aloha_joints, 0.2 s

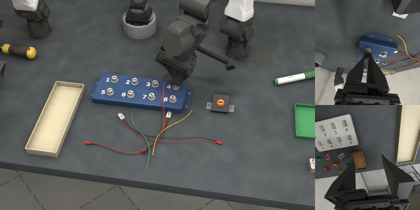R joints 1 25 75 80 90 2, 396 -295 116, -1 0 -100, 1 100 0, 75. L joints 27 -13 133 47 65 -60, 253 161 45, -1 -46 -89, 100 0 -1, 10. Camera 1236 325 1000, -67 -15 -72, -19 98 -3
[0.469, -0.221, 2.329, 0.815, 1.141, -1.051, 0.13, 0.015, 0.437, 1.314, 1.404, 1.575, 0.027, 1.00]

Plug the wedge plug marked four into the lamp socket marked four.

[0.469, -0.221, 2.329, 0.815, 1.141, -1.051, 0.31, 0.015, 0.437, 1.314, 1.404, 1.575, 0.027, 1.00]
